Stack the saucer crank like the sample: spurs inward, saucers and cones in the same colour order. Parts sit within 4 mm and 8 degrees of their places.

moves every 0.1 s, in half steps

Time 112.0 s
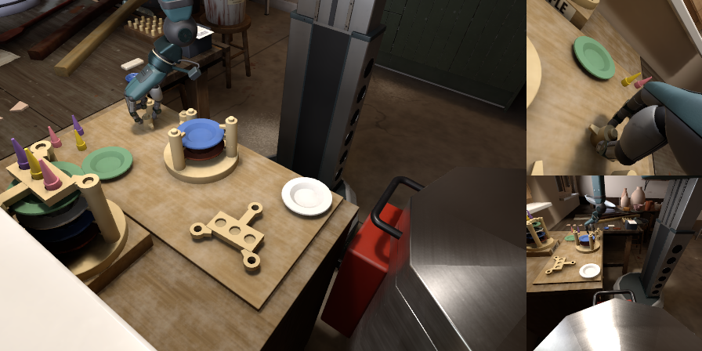C544 R431628436493599509417500445012t515527624i516565625m507544570e459487452

R495500507466554482500
R497500508464554486500
R499502508462554491500
R501502510461554492500
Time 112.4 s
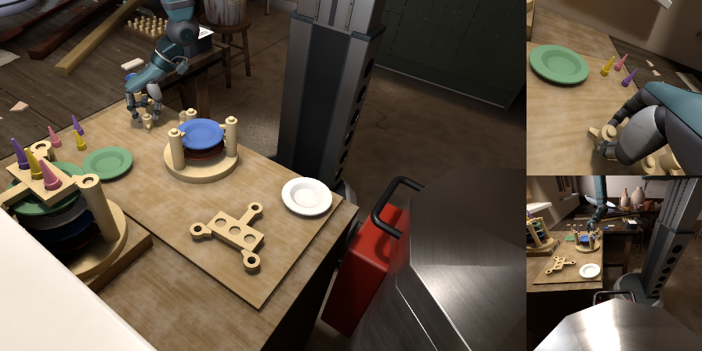C544 R431628437502598480401500487012t515528624i516565626m507544570e458488454

R502502509465546496500
R501502507470534500500
R500502503490510501500
R499500499511486501500
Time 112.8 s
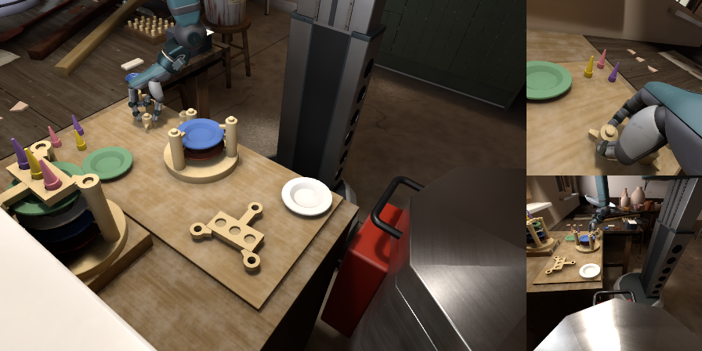C544 R431628437499594467400500504012t515528624i516565626m507544570e457492456

R499498496523474501500
R499494496523472501500
R502476496514482501500
R510452494506492500500
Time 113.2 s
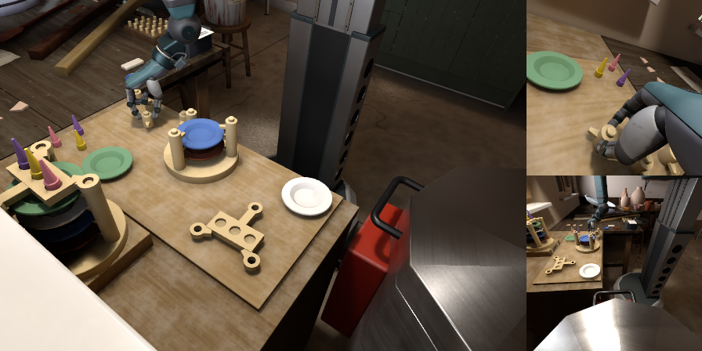C544 R431624437502598479401499488012t516527624i516565626m507544570e458487455

R532432485501492499500
R558424475501488499500
R576428468500484500500
R586432461500482500500
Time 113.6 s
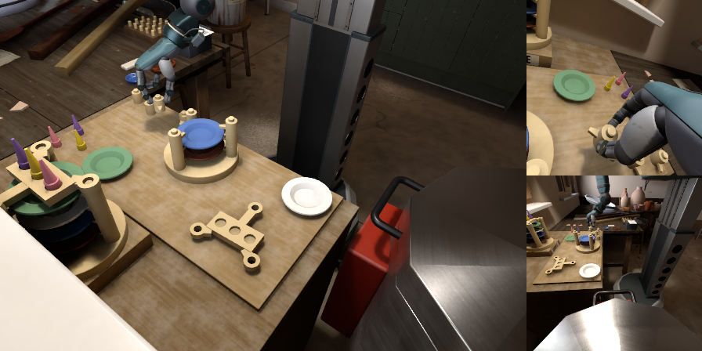C544 R441611433504598480402500480012t516527624i516565626m507544570e462472450

R589438459499480499500
R587444460499480499500
R570472468499482499500
R547500477500488500500
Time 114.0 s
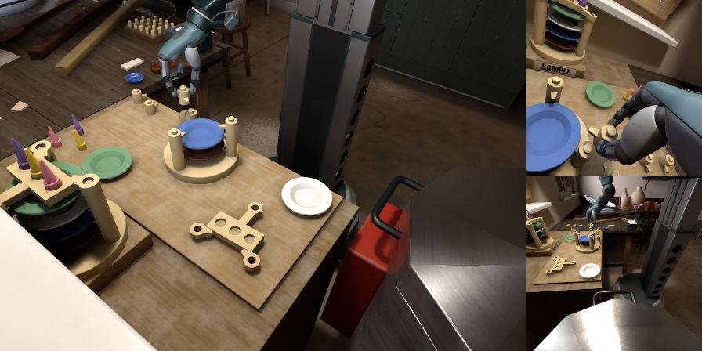C544 R460601425507598480406500466012t516527624i516565626m507544570e470463441

R523508487
R510504494499498499500
hold
hold
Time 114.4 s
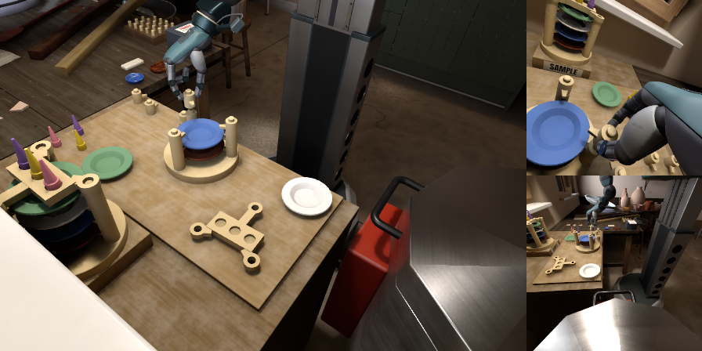C544 R462601424507598480406500465012t516527624i516565626m507544570e471464439

R499512501499504499500
R498524504497506497500
R500526503
R500520500499502499500
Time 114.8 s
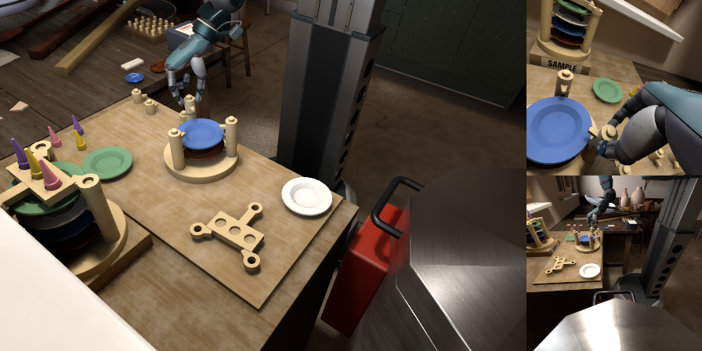C544 R462606425508597479406501467012t516527624i516565626m507544570e470468439

R500512500
hold
hold
R500500500
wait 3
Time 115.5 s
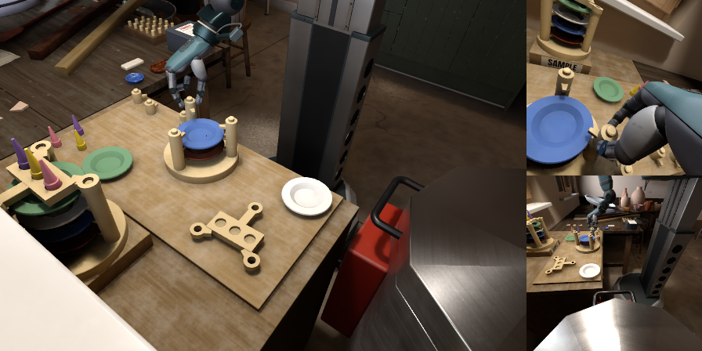C544 R462606424508597478405501467012t516527624i516565625m507544570e470469438

R500500500
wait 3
Rt500503500i500498500
R500498500t500501500i500499500
R503476497500498500500t500499500i500501500
R510454491501494501500t500496500i500503500
R540450470503482503500t500495500i500505500
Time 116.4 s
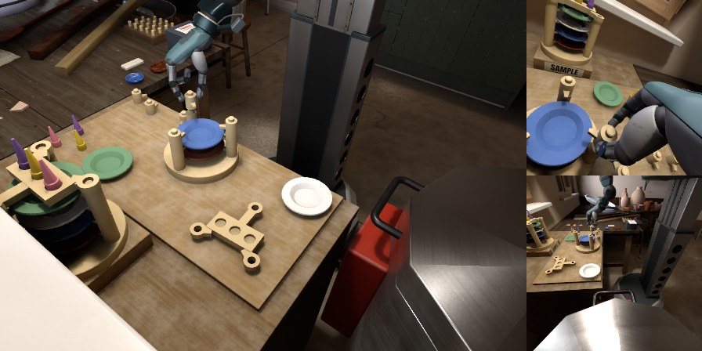C544 R463602424508597479406501466014t516526625i516566626m507544570e471464438

R571462448503468503500
R589486432504460504500t500498500i500504500m500500502
R597508425504456504500
R600518425501456504500m500500503
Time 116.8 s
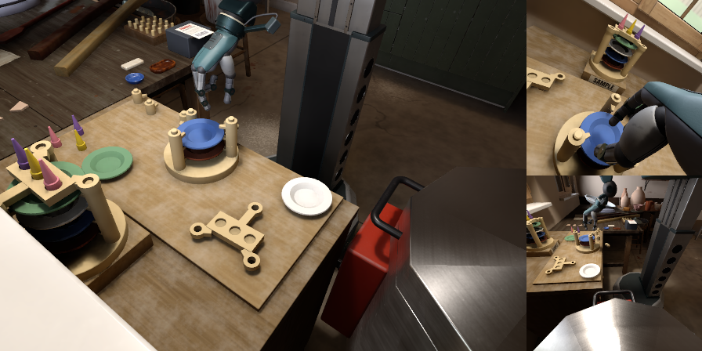C544 R482598410510598485421499439020t515522625i516571626m507543572e484460427

R602520426501456504500
R604518424502454506500
R604518424502454506500m499500501
R604520424501456504500
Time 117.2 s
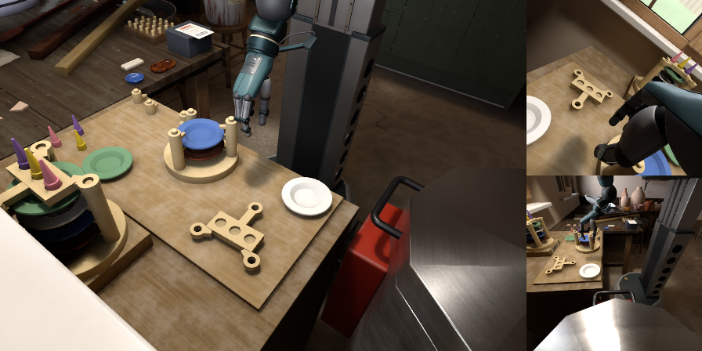C544 R502602395510599490445497416021t515522625i516572626m506543574e502464414

R602522426500460506500
R596534431498462504500
R587550439500468503500
R562560459500478503500
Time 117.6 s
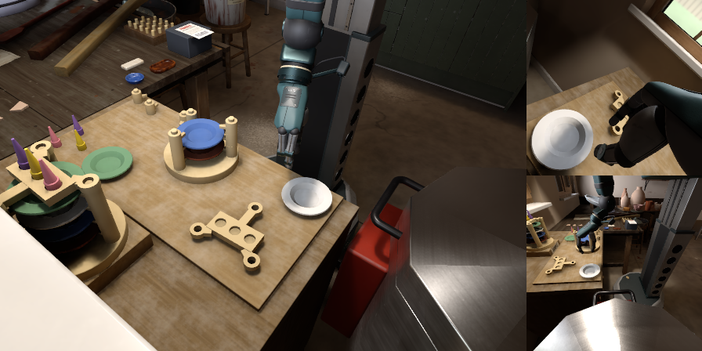C544 R519609382509599493466496406021t515522625i516572626m506543574e519470406

R532558479
R510538494500496500500
R504514499
hold
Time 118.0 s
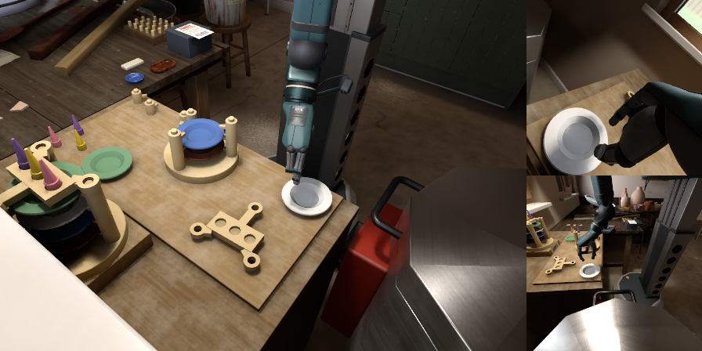C544 R523617380508599493471496404021t515522625i516572626m506543574e522478404

hold
hold
Rt499495501i499508500m500501504
Rt499477501i500522498m499510522
Rt498459494i501541491m498542540
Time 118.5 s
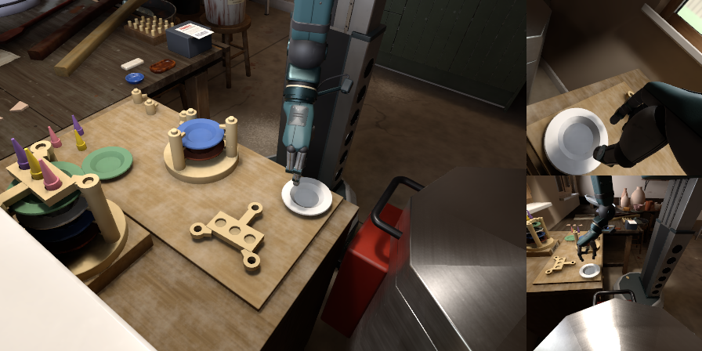C544 R523617380508599493471496404031t515516626i515579626m506544580e522478404

Rt499451484i502546484m498573533
Rt500462482i506538483m499573515
hold
Rt501492493m501523493
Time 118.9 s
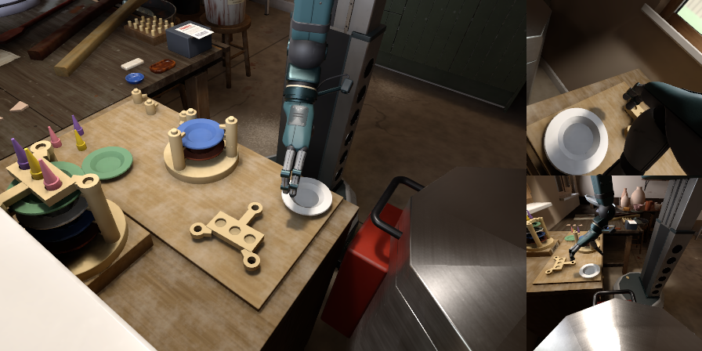C544 R523617380509599493471496404096t514467610i520628609m504620613e522478404

Rt501497496m500510495
hold
R503510497t501506506i500486510m500489509
R513524491500496500500t500512510m500489510
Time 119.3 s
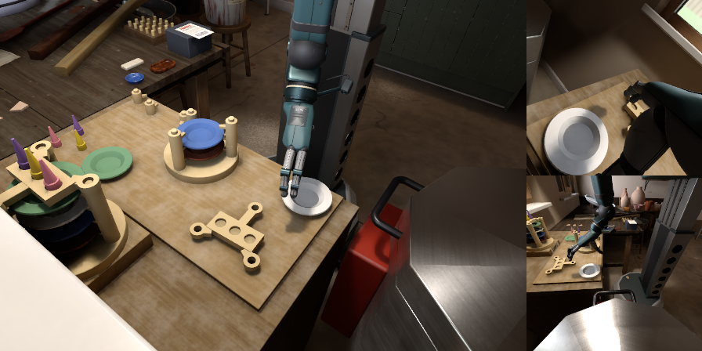C544 R524618380509599493471496404096t515465607i521628609m504628610e522479404

R522542489500494500500t500511509i500486510m500488510
R526560485499492501500t500510506i500496503m500495504
R522562489i500497503m500495503
R512548492499498499500t500504502i500498502
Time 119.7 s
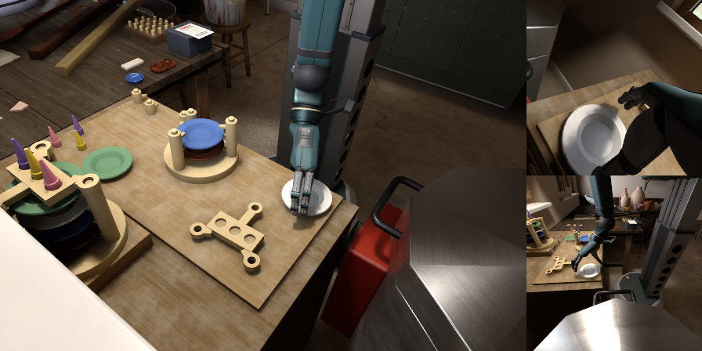C544 R528629377509599493476495403096t515478617i521616618m504617620e526490403

R504528499t500499501i500499501m500498501
R501512501t500497498i500495502m500497501
Rt500497498i500499500m500499500
Rt500501500i500498501
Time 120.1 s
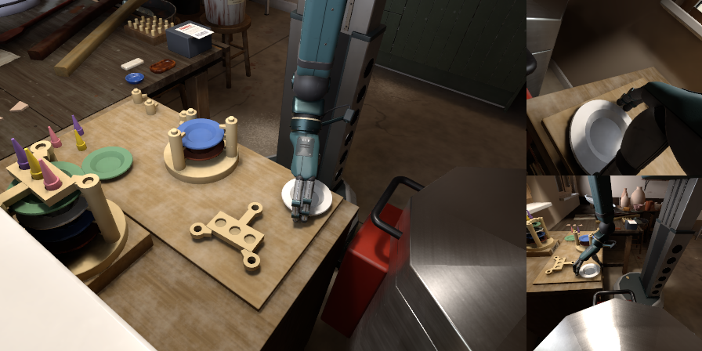C544 R529633377509599493476495403096t515477617i521612620m504613621e527494403

Rt500505502i500497501m500499500
R500500500i500496503m500496503
Rt500504502
Ri500496503m500496503
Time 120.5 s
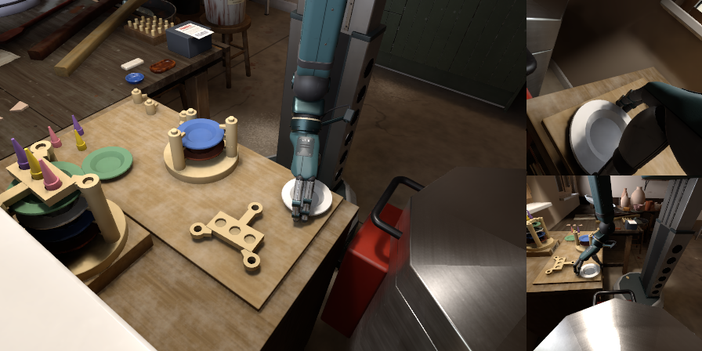C544 R529633377509599493476495403096t515481619i521610622m504611622e527494403

Rt500504502i500493502m500495502
Rt500504503i500493503m500495502
Rt500501501i500499501m500495501
Rt500500499m500496501
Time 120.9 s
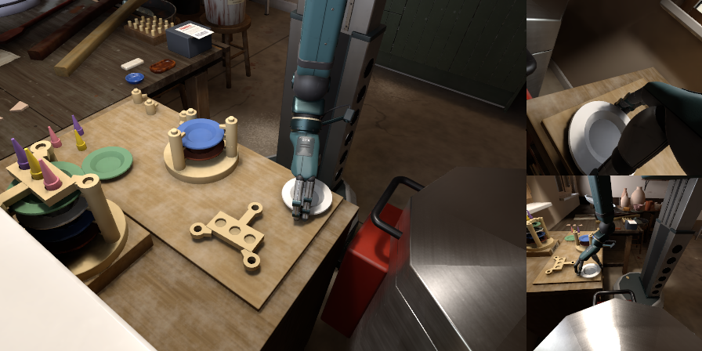C544 R529632377509599493476495403096t515481620i521606624m504606625e527494403

Rm500495500
Rm500495500
Rm500495500
Rt500499500m500494500
hold
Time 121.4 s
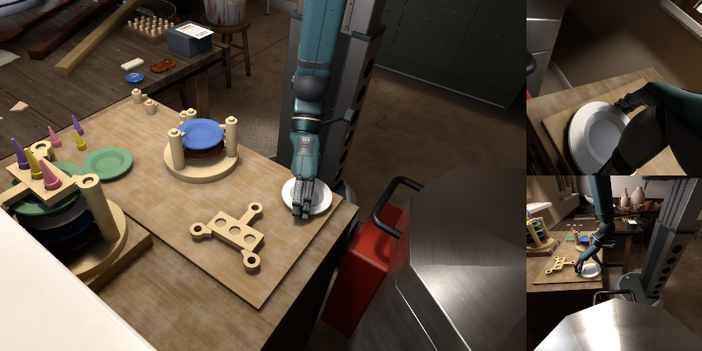C544 R529633376509599492476495403096t515481619i521605624m504602625e527494403

Rm500494501
Rt500503501i500498501m500499501
Rt500507502i500496501m500498500
Rt500511504i500494502m500496501
Rt500509503
Ri500493502m500494501
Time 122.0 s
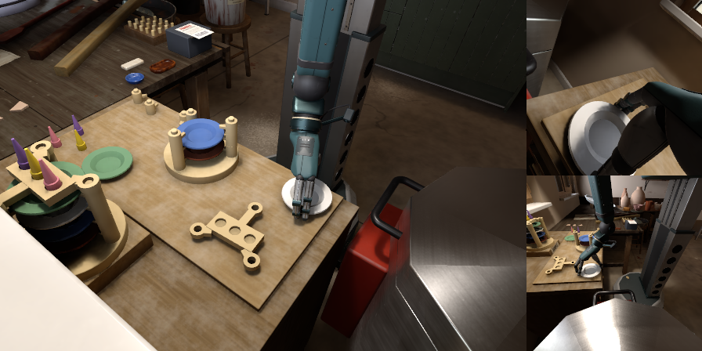C544 R529632377509599492476495403096t515483620i521605625m504602625e527494403

hold
Ri499491502m500493500
hold
hold
R500478500
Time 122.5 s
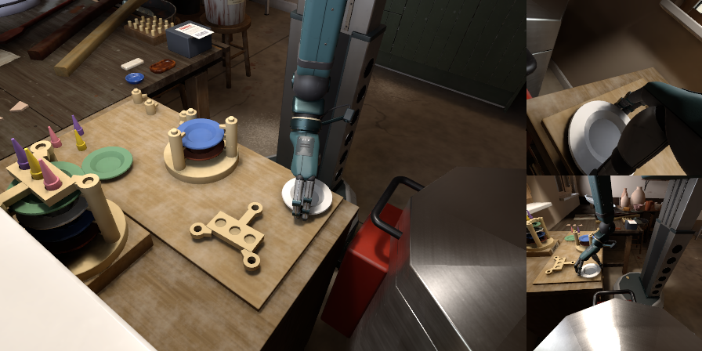C544 R529632377509599492476495403096t516484621i521604624m504602625e527494403

R497450500
R487414503500504500500
R477394513500510497500t498505502
R458388521499518496500
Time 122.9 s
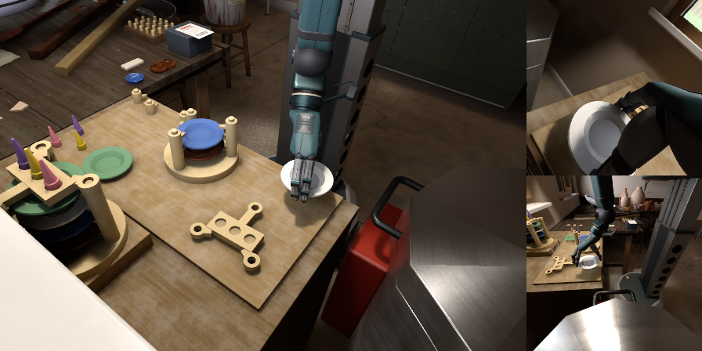C544 R526617378509599492472495404096t516483620i521604624m504601625e525478404

R437398532498526494500
R415418543498534491500
R399438552498542491500
R389462558495546491500
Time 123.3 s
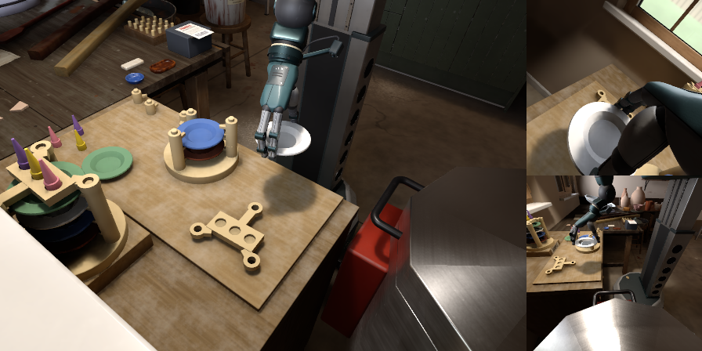C544 R510599386513598488450496413096t515482621i521603625m504601625e512461411

R384478562493548493500
R380490563493550493500
R380494563493550493500
R383496564492550494500
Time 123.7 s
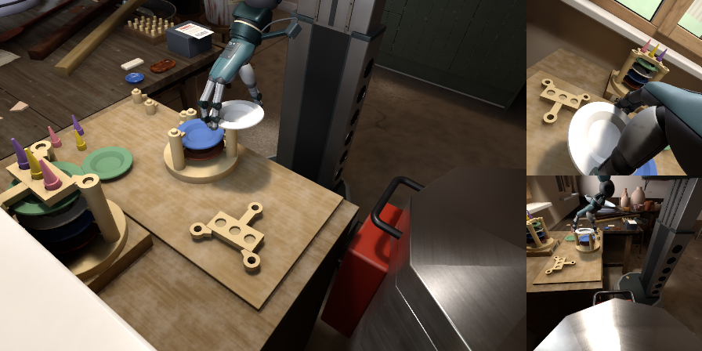C544 R487595398513597478423496436096t515482621i521604625m504601625e493459421

R389500561490546495500
R416514544493534498500
R447528528497520500500
R475524514
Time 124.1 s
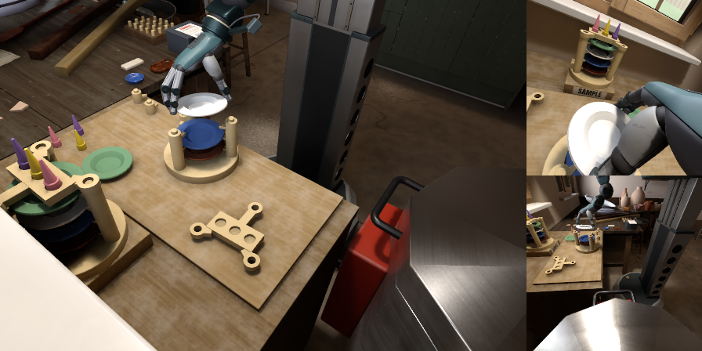C544 R470598407510595470410496458096t515482621i521604625m504601625e481463429

R490510506
hold
hold
R497516500
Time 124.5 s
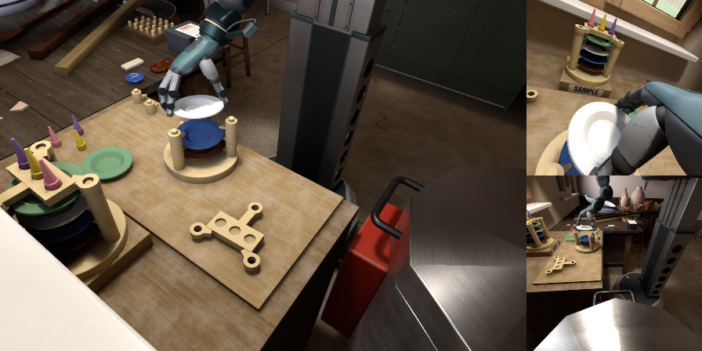C544 R468599408509595470409495458096t515482621i521604625m504601625e479464429

R496534498
R499538499
R500530500
R501524501t500506501
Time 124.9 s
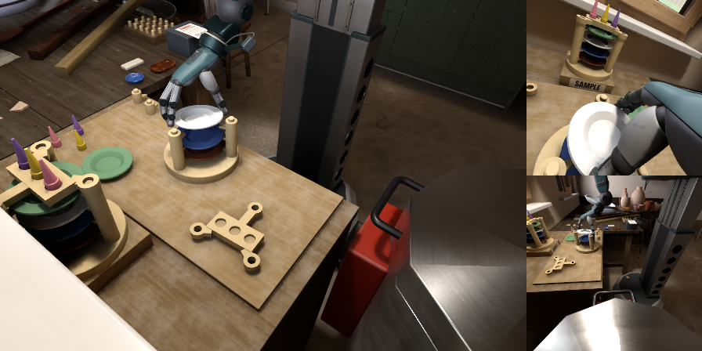C544 R468606408509595470409495458096t515482621i521604625m504601625e478471428

R500520500
R500512500
hold
R500500500
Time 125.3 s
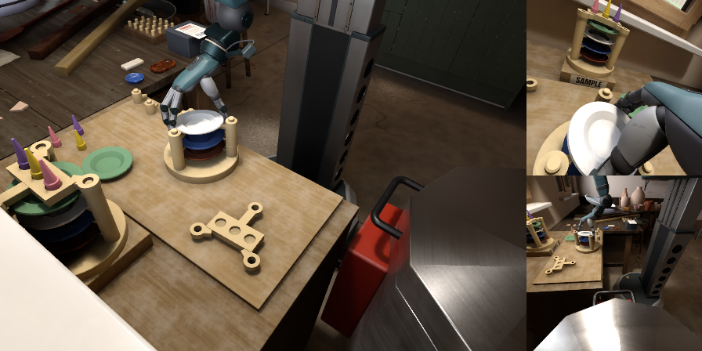C544 R468609408509595470409495458096t516483620i521604625m504601625e478474428

hold
R500498500
R500486500
R500474500
R500468500
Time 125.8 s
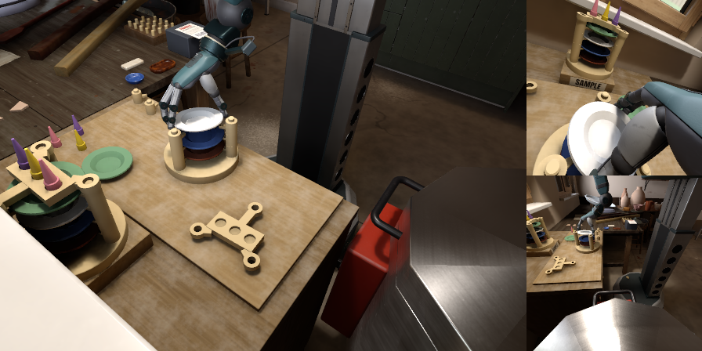C544 R468607408509595470409495458096t516483620i521604625m504601625e478472428

R500468500
R500468500t498505501i500492503m501494501
R500470500
R500480500
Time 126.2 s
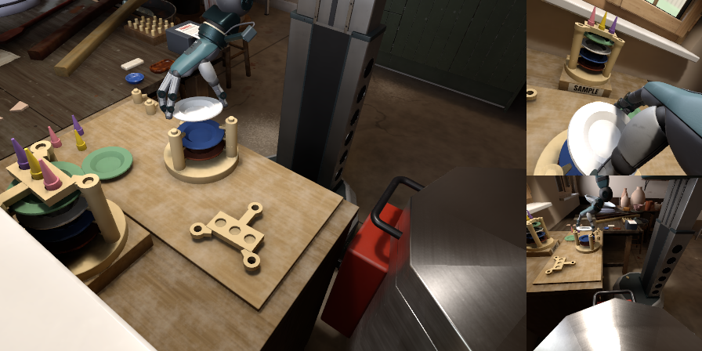C544 R468600408509595470409495458096t515483620i522604625m504601625e479465429

hold
hold
hold
R500518500
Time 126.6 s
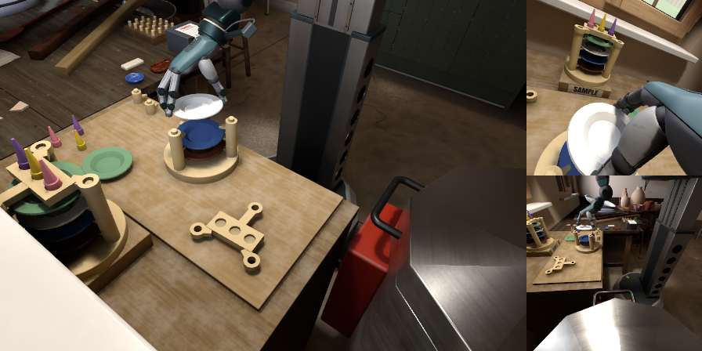C544 R468599408509595470409495458096t515483620i522604625m504601625e479464429

R500536500
R499540499
R499532499
R501524501
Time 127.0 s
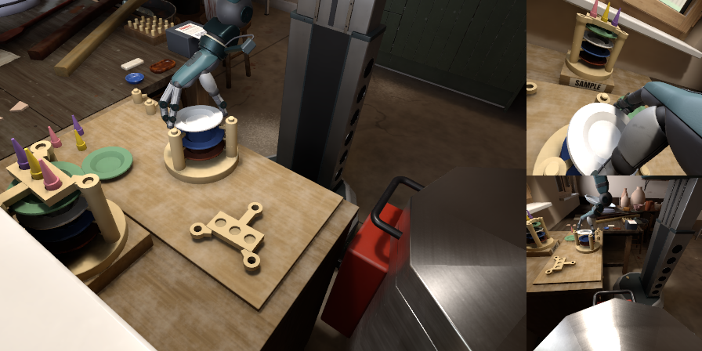C544 R468607407509595470409495458096t515482620i522604625m504601625e478471428

R501520501
R500514500
hold
hold
hold
